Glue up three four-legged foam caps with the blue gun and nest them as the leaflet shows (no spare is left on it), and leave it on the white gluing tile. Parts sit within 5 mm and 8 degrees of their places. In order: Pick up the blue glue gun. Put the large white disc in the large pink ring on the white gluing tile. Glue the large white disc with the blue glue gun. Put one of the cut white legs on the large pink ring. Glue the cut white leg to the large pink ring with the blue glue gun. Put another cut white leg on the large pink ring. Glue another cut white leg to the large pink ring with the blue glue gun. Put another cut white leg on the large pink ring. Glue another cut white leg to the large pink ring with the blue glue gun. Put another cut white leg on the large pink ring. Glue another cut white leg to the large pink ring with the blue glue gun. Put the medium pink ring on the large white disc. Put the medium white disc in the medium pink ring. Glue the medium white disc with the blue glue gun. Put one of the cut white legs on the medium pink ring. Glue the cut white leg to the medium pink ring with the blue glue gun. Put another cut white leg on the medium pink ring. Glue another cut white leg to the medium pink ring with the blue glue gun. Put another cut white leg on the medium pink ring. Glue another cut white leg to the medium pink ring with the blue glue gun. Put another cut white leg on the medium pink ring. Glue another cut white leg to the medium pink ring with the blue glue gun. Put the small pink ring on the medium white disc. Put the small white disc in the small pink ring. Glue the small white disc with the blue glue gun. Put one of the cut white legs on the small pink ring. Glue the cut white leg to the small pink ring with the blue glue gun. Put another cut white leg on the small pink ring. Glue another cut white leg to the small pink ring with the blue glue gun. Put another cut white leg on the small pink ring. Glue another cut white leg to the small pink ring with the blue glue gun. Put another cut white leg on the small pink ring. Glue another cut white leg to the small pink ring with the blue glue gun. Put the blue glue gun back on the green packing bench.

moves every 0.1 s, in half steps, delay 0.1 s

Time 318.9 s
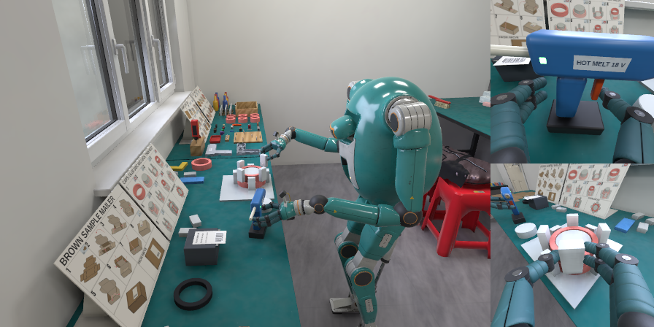C523 R521662649433533433429498570032t500475645i512524646m488523647e627652657 L506668521405526520520500598077t500548646i512454646m488453647e635655493

R496508500t500506498i500495499m500495499
hold
R500500498500502498500
R500500500
hold
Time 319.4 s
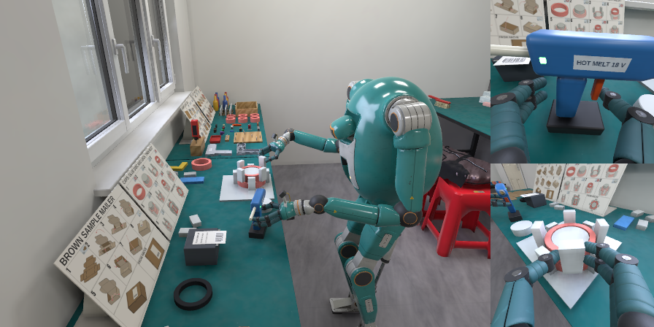C523 R520664649433534434429498571032t500475645i512524647m488524647e626652657 L506668521405526519520500598077t500548645i512454646m488453647e635655493

R500502500
R497510492502502502500
R494520485502504502500
R492518485
R491508489 Lt500498501
hold
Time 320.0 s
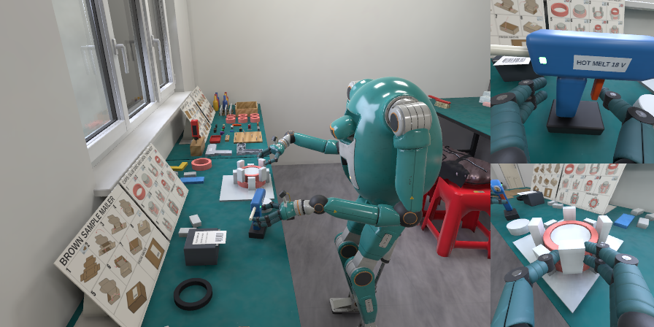C523 R519667647432534436431497572032t500475645i512524647m488524647e626653655 L506668521405526519520500598077t500548645i512454646m488453647e635655493

R498500498
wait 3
Lt500498500
hold
hold
R500500498 Lt500498499
hold
hold
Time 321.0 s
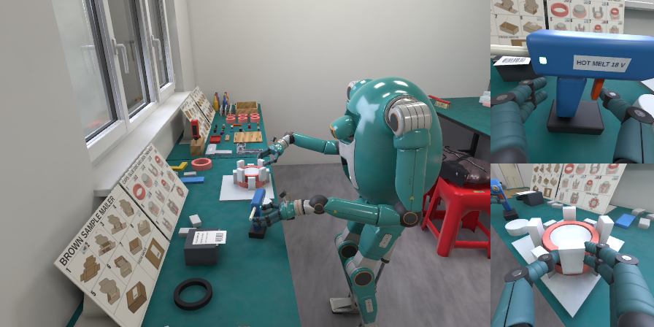C523 R518667646432534436431497572032t500475645i512524647m488524647e626653654 L507668521405526520520500598077t500548646i512454646m488453647e635655493

hold
R498500500
hold
hold
Lt500497500
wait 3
Lt500497501
R500500498
hold
Lt500498500
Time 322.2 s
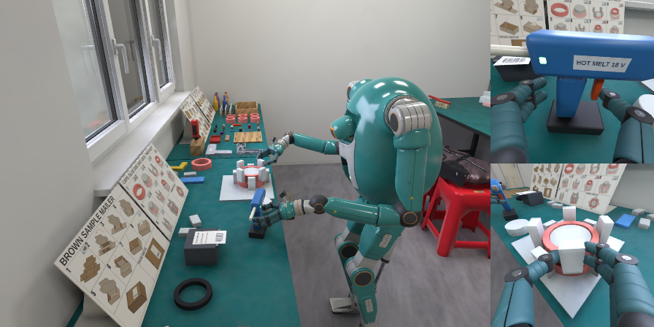C523 R517667646432534436431497572032t500475645i512524647m488524647e625653654 L507668521405526519520500598076t500547646i512454646m488453647e635655493

hold
hold
R500500504
R501500506
hold
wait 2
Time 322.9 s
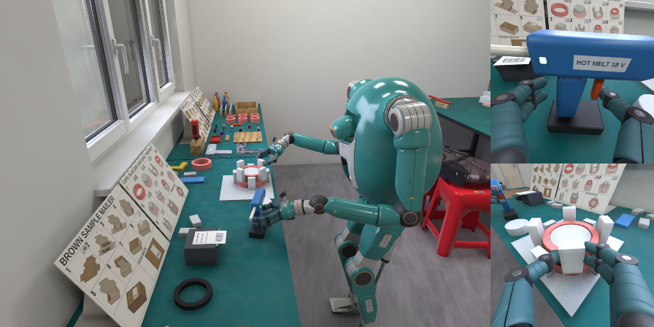C523 R518667647432534436431497572032t500475645i512524647m488524647e625653654 L507668521405526519520500598077t500547646i512454646m488453647e635655493

Rt500510497i500492497m500491497
Rt500514495i500488496m500488496
Rt500515495
hold
R500492500
R500484500 Lt500499499
R500480500
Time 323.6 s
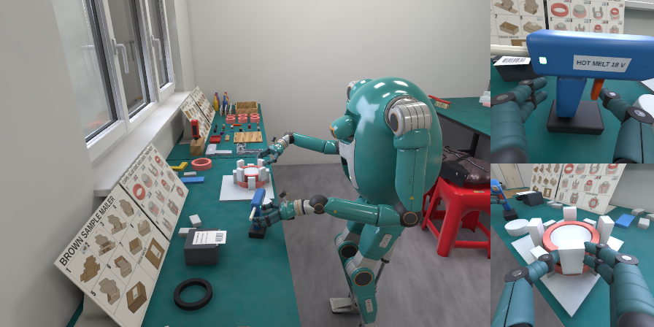C523 R517667647432534436431497572031t500475645i512523646m488523646e625653655 L507668521405526519520500598077t500547646i512454646m488453647e635655493

R502480500
R502480500 Lt500498500
R500480500
R500476500
R500476500
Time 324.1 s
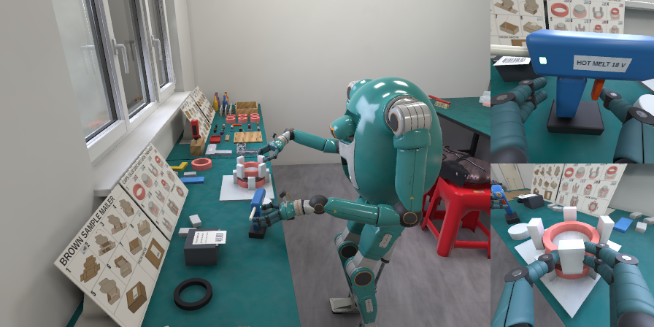C523 R518661647432534436431497572031t500475645i512523646m488523646e625652656 L506668521405526519520500598077t500548645i512454646m488453647e635655493

R500472500
R500470498 Lt500497501
R500482498
R500494500
hold
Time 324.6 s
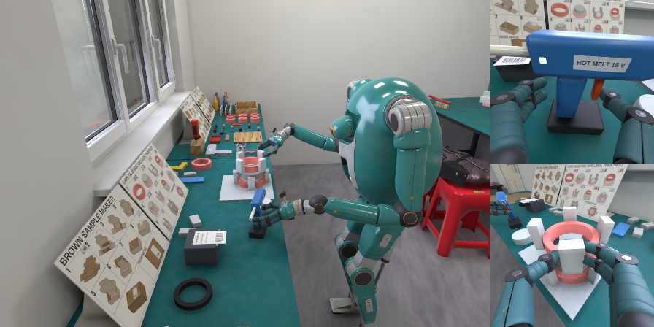C523 R518655646432534436431497572031t500475645i512523646m488523646e625651658 L506668521405526519520500598077t500548646i512454646m488453647e635655493

hold
Lt500498500
R500498496
R502488480496498502500
R504478459490496503500
R507480437485492506500e502514462
R508488421479490508500 Lt500498499
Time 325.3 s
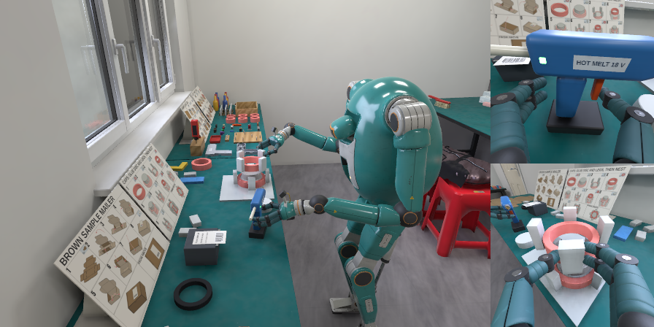C523 R518652642432532434430498571031t500475645i512523646m488523646e625652656 L507668521405526519520500598077t500547646i512454646m488453647e635655493

R507496413477488510500
R509500413477488510500
R509504415477488510500
R509506413477488510500 Lt500498500
R507508413479488508500
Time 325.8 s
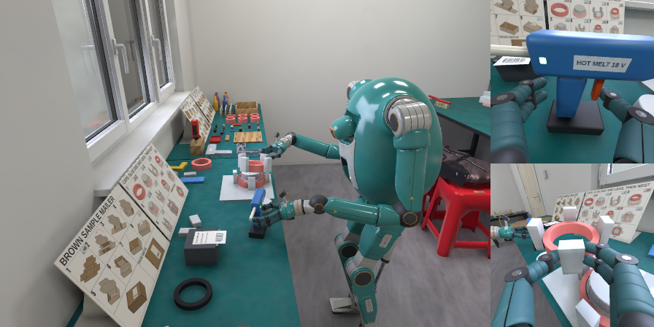C523 R520650620438511423423506563031t500475645i512523646m488523646e627656641 L506668521405526519520500598077t500548645i512454646m488453647e635655493

R507510413479488508500
R505510413479488508500e492502441
R505510411481488508500e490498443
R505510411483488508500e489496449 Lt500498501
R505510413483488508500e490496465
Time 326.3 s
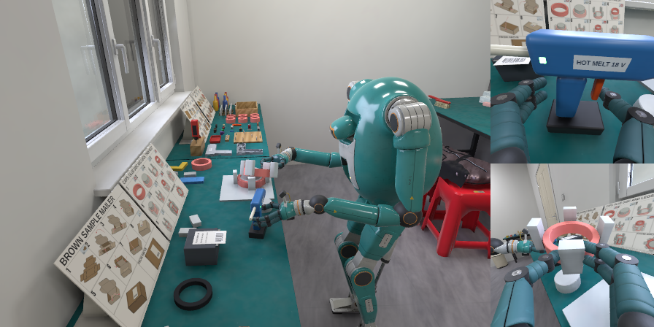C523 R523652596446490416416511553031t500475645i512523646m488523646e626657626 L506668521405526519520500598077t500548645i512454646m488453647e635655493

R503510415485488506500e491500487
R499508418486490505500e490500497
R497508434e491498495
R497504452e495498494
R499502474500500500500e500500498
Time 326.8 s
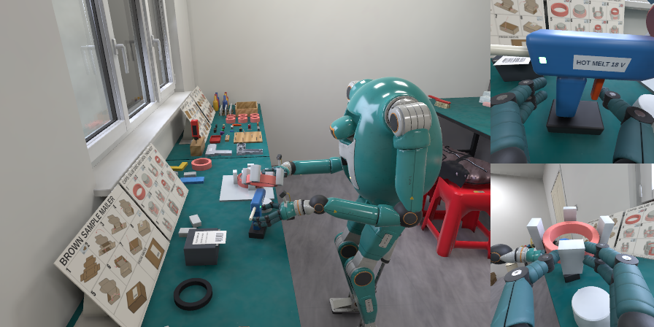C523 R523654574455476414411512544031t500475645i512523646m488523646e623656621 L506668521405526519520500598077t500548646i512454646m488453647e635655493

Re500500502
hold
hold
Lt500497499
hold
